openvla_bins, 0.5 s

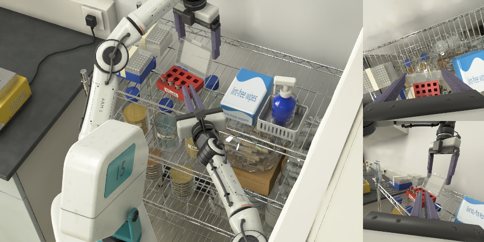R 20 -86 1718, -22 -65 73, 97 -20 12, 9. L 51 -221 1785, 8 61 79, 80 44 -42, 112. Camera 1310, -4 -65 -76

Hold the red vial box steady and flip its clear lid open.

154 107 94 122 139 142 75 126 125 131 128 126 127 219
